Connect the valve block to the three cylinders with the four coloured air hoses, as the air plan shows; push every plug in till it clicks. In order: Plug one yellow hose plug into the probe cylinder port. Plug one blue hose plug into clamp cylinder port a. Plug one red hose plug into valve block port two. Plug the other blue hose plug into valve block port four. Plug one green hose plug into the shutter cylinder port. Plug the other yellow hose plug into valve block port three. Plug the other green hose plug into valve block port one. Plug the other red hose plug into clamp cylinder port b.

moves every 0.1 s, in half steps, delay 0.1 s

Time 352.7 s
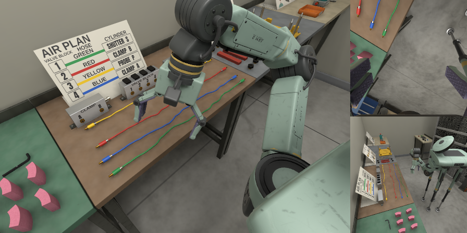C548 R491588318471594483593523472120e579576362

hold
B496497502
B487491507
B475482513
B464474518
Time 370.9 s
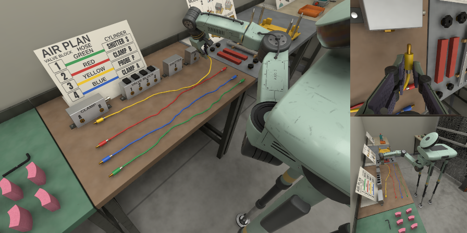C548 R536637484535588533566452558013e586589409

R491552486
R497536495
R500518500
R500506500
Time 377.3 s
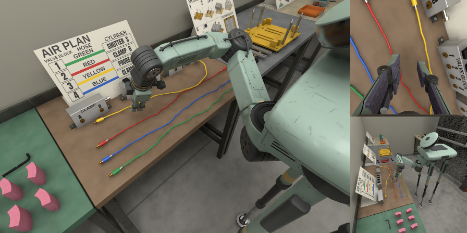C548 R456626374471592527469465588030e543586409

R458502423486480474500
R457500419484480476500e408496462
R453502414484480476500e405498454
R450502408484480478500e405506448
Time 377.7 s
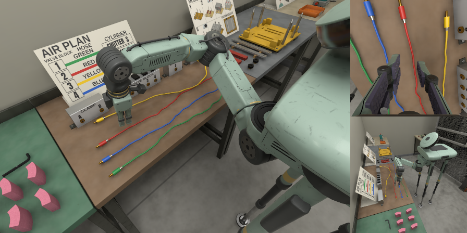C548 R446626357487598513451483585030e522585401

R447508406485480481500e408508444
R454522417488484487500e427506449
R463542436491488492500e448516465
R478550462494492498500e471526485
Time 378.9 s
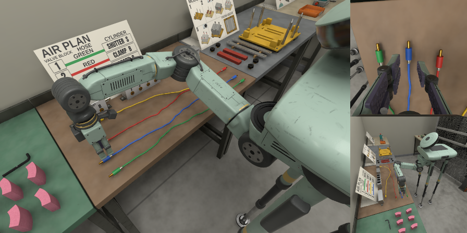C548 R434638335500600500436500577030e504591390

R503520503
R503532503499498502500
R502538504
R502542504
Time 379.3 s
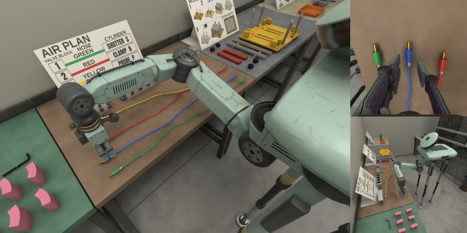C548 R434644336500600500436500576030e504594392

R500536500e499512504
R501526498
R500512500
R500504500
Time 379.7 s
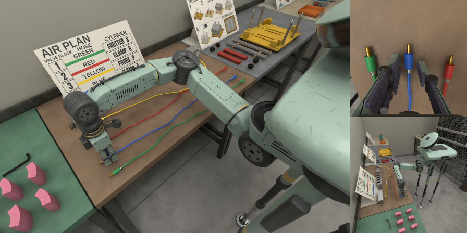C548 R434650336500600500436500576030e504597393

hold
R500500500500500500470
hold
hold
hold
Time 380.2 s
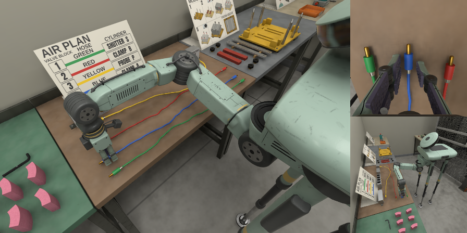C548 R434650336500600500436500577021e504597393

hold
hold
hold
hold
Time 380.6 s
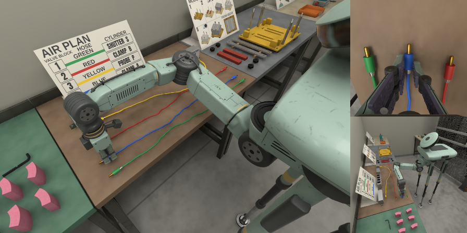C548 R434650336500600500436500577013e504597393

hold
hold
R500486500
R500470500
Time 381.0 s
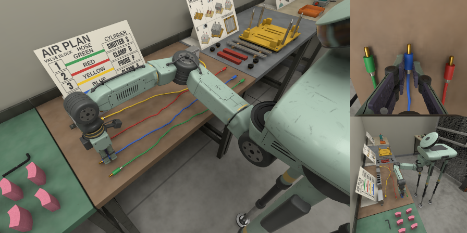C548 R434650336500600500436500577013e504596393

R500450500499504502500
R497438503499508504500e510468495
R492444509494516510500e517474505
R487460512490524518500e529484518
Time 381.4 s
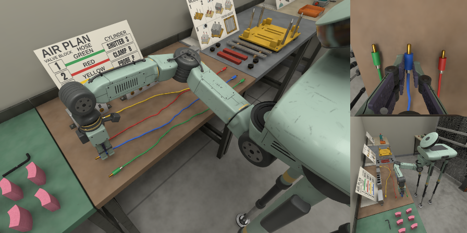C548 R434639336497600499439499579013e506591393

R484474518487530521500e533498526
R483482520487528521500e536506529
R484488518484528521500e536510529
R483490517484528521500e537514530
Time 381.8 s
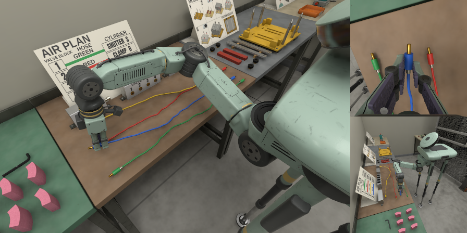C548 R430633340481598492457500590013e514592399

R483492520483528520500e536516529
R483494520481526518500e534520528
R484494518480528517500e533524526
R484496518478528516500e530526524
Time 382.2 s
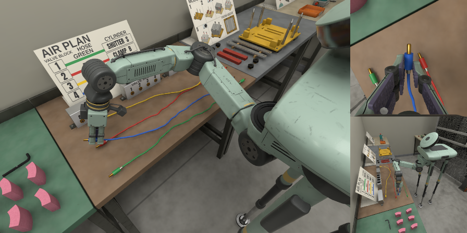C548 R427632344465592484476507597013e521596405

R483498520477528511500e524524518
R483498520476528509500e521524516
R483498520478528504500e516518512
R483498520476528500500e509516508
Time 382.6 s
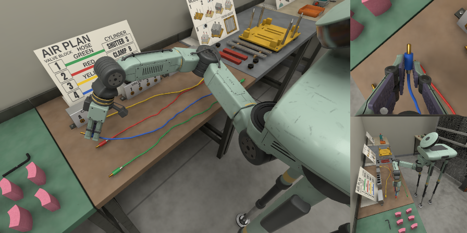C548 R423631348454586478496523597013e526600408

R482500521477530496500e508514507
R483500522477530493500e499510502
R483500522478528489500e496504499
R483500522479528484500
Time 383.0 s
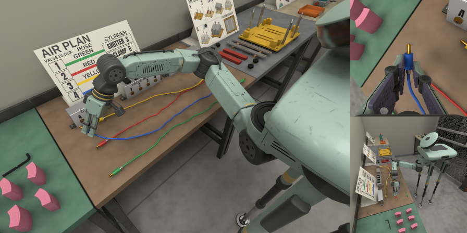C548 R419631352452584474518539590013e526603409

R483502522480528483500
R483504522482526481500
R482504524483528480500
R479506527484528478500
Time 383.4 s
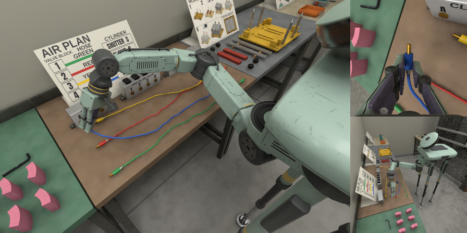C548 R416631357458586470541547578013e522603407

R476510527483528480500
R476518530485526481500
R479542527489518488500e484512494
R483560522495510496500
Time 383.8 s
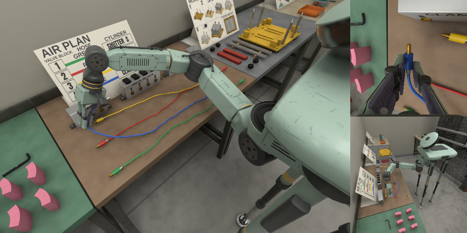C548 R411634364465588468562548562013e517604404

R489554512
R497536503
R500518500
hold
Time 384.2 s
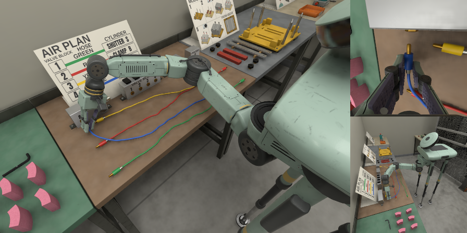C548 R409645366465588468564548560013e517609405

hold
hold
R496502507
R492502515500498500500
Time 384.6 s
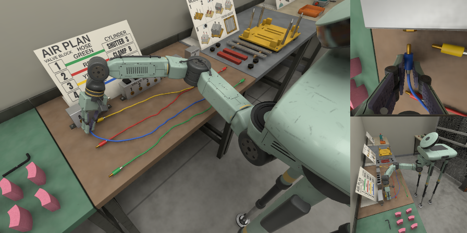C548 R409645366465588468564548560013e517609405

R488500516
R488500514
R487500512
R487498515
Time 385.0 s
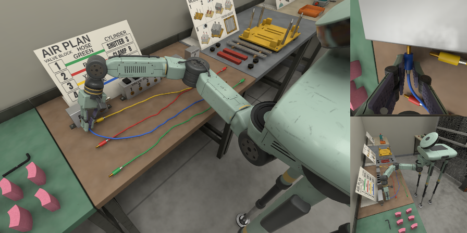C548 R407645369465588467563548561013e515609404

R487498518502502501500
R486498522
R485498524503504503500
R485498524e500494497
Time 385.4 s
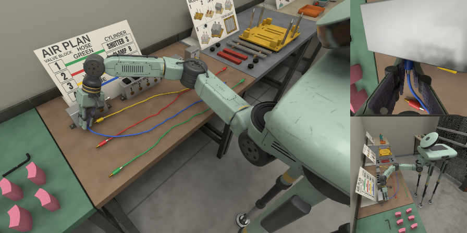C548 R404645371466588467563548561013e513610403

R485498526503506505500e500488500
R488498526e502494501
hold
hold
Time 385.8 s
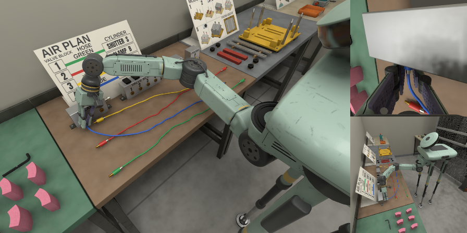C548 R403645372465588467563548561013e513609403

R494498513503502503500
R498500506503500503500
R502500501502500501500
R504500495500498500500
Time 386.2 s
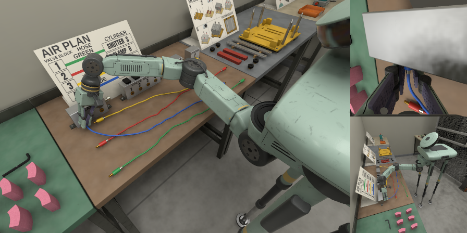C548 R403645372465588467563548561013e513609403

hold
hold
R505500497498500499511
hold
R503500497
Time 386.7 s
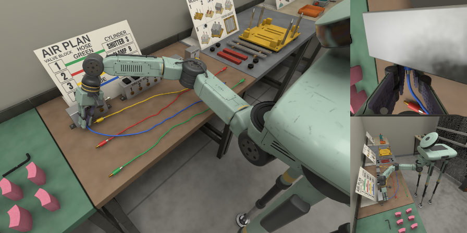C548 R404645372465588466562548562016e513610403

hold
hold
hold
R502492504
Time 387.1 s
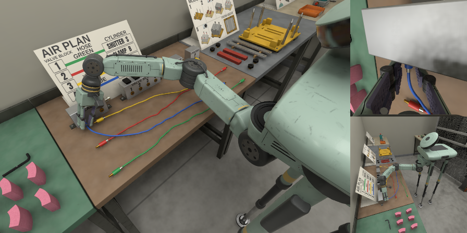C548 R404645372465588466562548561024e513610403

R506480511
R514460520503502500500
R524438527503504500500e520462507
R541430536504508498500e536454513
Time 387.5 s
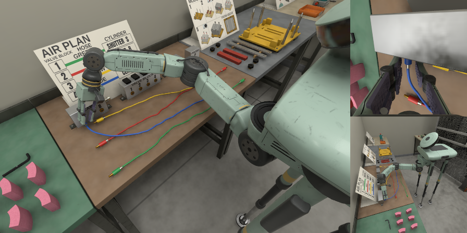C548 R407637376465588468563547561024e516605404

R561434546508514497500e557454520
R577452555514520496506e575454526
R588470561520524499500e596460531
R590488561523526501500e604464527
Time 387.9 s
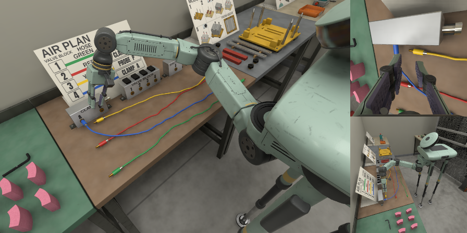C548 R423626387462591482572541556030e532596409

R587498558524528503500e602470520
R583500554523528504500e597468511
R577498549523528507500
R577500549523528507500
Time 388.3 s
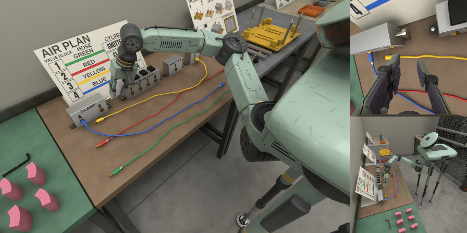C548 R441626399457590507581535546030e553589412

R576500550523528507500e578504505
R576500550523528510500e577512504
R576500550522528511500e581502496
R580498552518530513500e587496489
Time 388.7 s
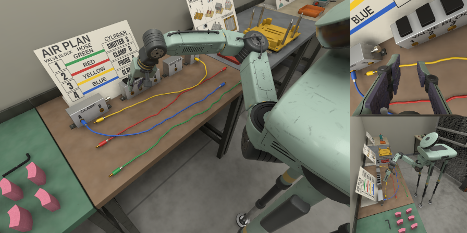C548 R457626409455583531587535534030e572589412

R583498554517530515500e590500483
R590500558514532515500e595508480
R595500559507532514500e595516477
R596500560499532513500e593520473
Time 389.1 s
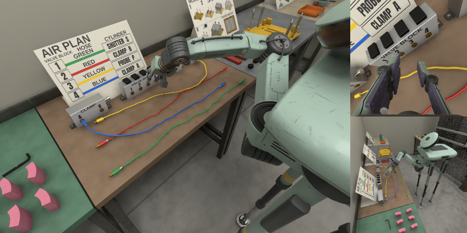C548 R476625421455574549589542518030e592591408

R598500562492530509500e587526470
R597500559485528505500e576526468
R596502558479528503500e565522469
R588500554476528500500e549514474
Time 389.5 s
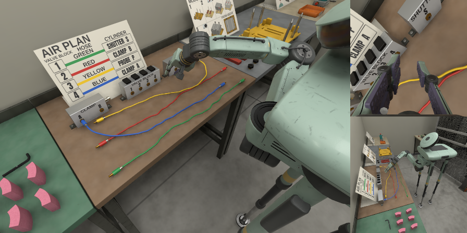C548 R497625434462577551588548494030e609597401

R585502551473526497500e538510478
R582502549470524495500e526504483
R579502546468522494500e516500488
R576500543470522492500e507492492
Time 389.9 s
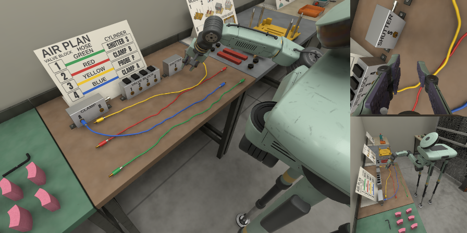C548 R515626444472588539585541468030e616598397

R576500543470522489500e501488496
R578500545471522488500e493472496
R578502547471522488500e490468496
R581500547472522486500e489478501
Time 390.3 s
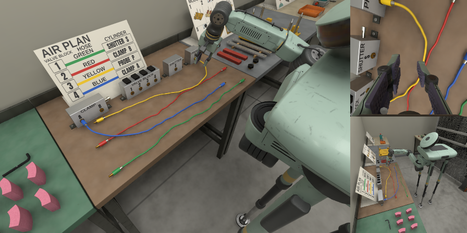C548 R532626454484596521581525447030e615594396

R587500550474524485500e482484508
R591502554476522485500e481488510
R594506556481520486500e481492510
R585520551486518488500e486500509
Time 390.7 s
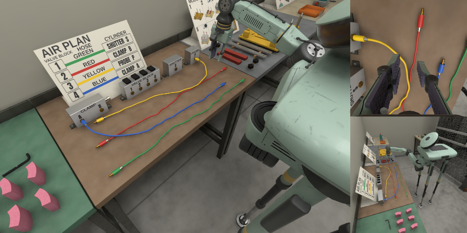C548 R552626465496600504573506432030e611592398

R568540541491516492500e496512507
R541550526495510493500
R518546510
R503532503
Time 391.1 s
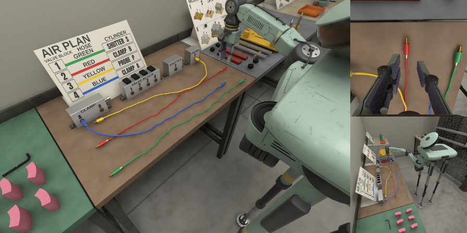C548 R562635471500600499567499426030e611595399

hold
hold
R500500500
hold
R499504502
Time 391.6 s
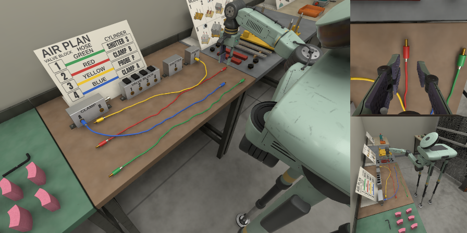C548 R562637471501600500567499426030e612596399

R497510503
R496520505500502500500
R496534505502504501500
R495542503
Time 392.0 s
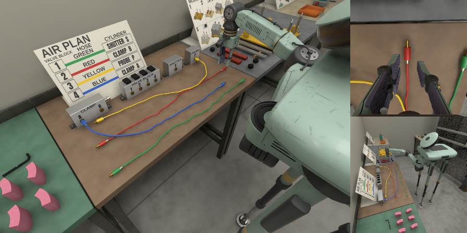C548 R561641472500600500566500425030e612599400

R497546503e507520501
R499538502500502500500e506514500
R501526498e504508498
R500514500
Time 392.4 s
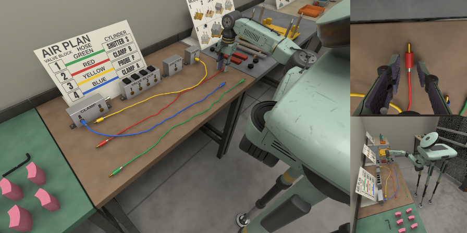C548 R561649472500600500565500424030e613602400

hold
hold
R501500498500500500470
hold
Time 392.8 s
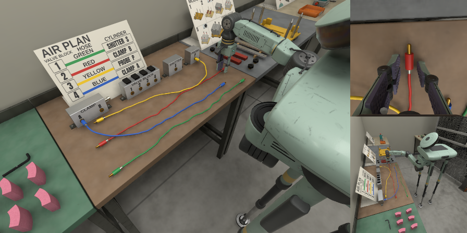C548 R561650472500600500565500424029e613602400

R500500500
hold
hold
hold
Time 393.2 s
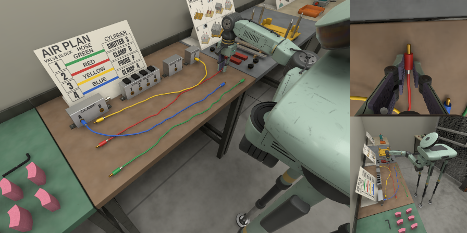C548 R561650472500600500565500424014e613602400

hold
hold
hold
hold
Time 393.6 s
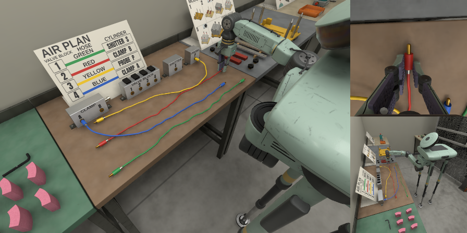C548 R561650472500600500565500424013e613602400

R500484500
R500466500
R498440499502496501500
R494422498503492503500
